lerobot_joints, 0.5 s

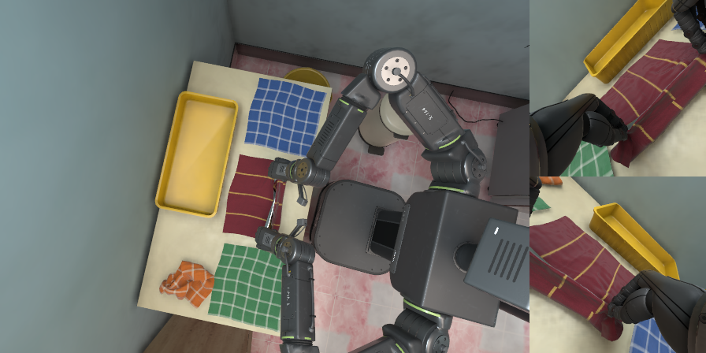R joints 114 32 -122 117 -113 61 -88, 491 -90 56, -12 0 -99, 99 0 -12, 0, tips 13 34 105, 18 39 104, 5 40 106, -11 38 102, -23 40 92. L joints 117 32 -126 120 67 -60 95, 477 91 55, -13 0 -99, -99 0 13, 0, tips 12 -34 105, 18 -42 105, 7 -41 107, -10 -38 102, -23 -40 92. Torso joints 587. Base. Camera 517 -6 995, 2 -7 -100, -97 -26 0
{"right_j1.pos": 114.3, "right_j2.pos": 32.5, "right_j3.pos": -122.5, "right_j4.pos": 117.4, "right_j5.pos": -112.9, "right_j6.pos": 61.5, "right_j7.pos": -87.6, "right_grip.pos": 0, "right_thumb_x.pos": 12.5, "right_thumb_y.pos": 33.8, "right_thumb_z.pos": 104.9, "right_index_x.pos": 17.7, "right_index_y.pos": 38.9, "right_index_z.pos": 104.4, "right_middle_x.pos": 5.1, "right_middle_y.pos": 39.9, "right_middle_z.pos": 106.3, "right_ring_x.pos": -10.7, "right_ring_y.pos": 38.2, "right_ring_z.pos": 102.1, "right_little_x.pos": -23.3, "right_little_y.pos": 40.0, "right_little_z.pos": 91.8, "left_j1.pos": 117.3, "left_j2.pos": 32.0, "left_j3.pos": -125.6, "left_j4.pos": 120.5, "left_j5.pos": 67.3, "left_j6.pos": -59.9, "left_j7.pos": 95.1, "left_grip.pos": 0, "left_thumb_x.pos": 12.0, "left_thumb_y.pos": -34.3, "left_thumb_z.pos": 105.2, "left_index_x.pos": 18.3, "left_index_y.pos": -41.6, "left_index_z.pos": 105.3, "left_middle_x.pos": 6.7, "left_middle_y.pos": -40.7, "left_middle_z.pos": 106.6, "left_ring_x.pos": -10.3, "left_ring_y.pos": -38.0, "left_ring_z.pos": 102.1, "left_little_x.pos": -22.7, "left_little_y.pos": -40.1, "left_little_z.pos": 92.0, "t1.pos": 586.8, "forward.pos": 0.0, "left.pos": 0.0, "turn_left.pos": 0.0}

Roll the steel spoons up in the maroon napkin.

{"right_j1.pos": 113.5, "right_j2.pos": 32.0, "right_j3.pos": -122.5, "right_j4.pos": 115.3, "right_j5.pos": -111.4, "right_j6.pos": 60.8, "right_j7.pos": -89.7, "right_grip.pos": 0, "right_thumb_x.pos": 15.5, "right_thumb_y.pos": 58.1, "right_thumb_z.pos": 93.1, "right_index_x.pos": 16.2, "right_index_y.pos": 28.4, "right_index_z.pos": 99.3, "right_middle_x.pos": 4.6, "right_middle_y.pos": 31.6, "right_middle_z.pos": 101.9, "right_ring_x.pos": -10.7, "right_ring_y.pos": 38.2, "right_ring_z.pos": 102.2, "right_little_x.pos": -23.3, "right_little_y.pos": 40.5, "right_little_z.pos": 91.7, "left_j1.pos": 116.5, "left_j2.pos": 31.5, "left_j3.pos": -125.6, "left_j4.pos": 118.6, "left_j5.pos": 68.6, "left_j6.pos": -59.3, "left_j7.pos": 93.4, "left_grip.pos": 0, "left_thumb_x.pos": 14.9, "left_thumb_y.pos": -59.6, "left_thumb_z.pos": 93.4, "left_index_x.pos": 16.0, "left_index_y.pos": -27.7, "left_index_z.pos": 98.7, "left_middle_x.pos": 4.6, "left_middle_y.pos": -32.1, "left_middle_z.pos": 102.2, "left_ring_x.pos": -10.0, "left_ring_y.pos": -38.0, "left_ring_z.pos": 102.0, "left_little_x.pos": -23.5, "left_little_y.pos": -40.8, "left_little_z.pos": 91.9, "t1.pos": 586.8, "forward.pos": 0.1, "left.pos": 0.0, "turn_left.pos": 0.0}
